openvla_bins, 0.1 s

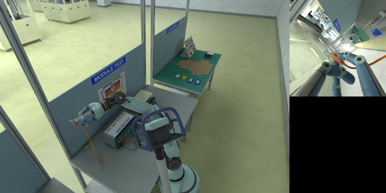R -348 127 862, -79 47 -41, 61 68 -41, 18, tips 0 28 100, 12 1 143, -10 0 143. Base. Camera 1350, -1 -79 -61

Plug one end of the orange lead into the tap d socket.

128 128 128 128 128 128 5 128 128 128 128 128 128 128 128 128 128 128 128
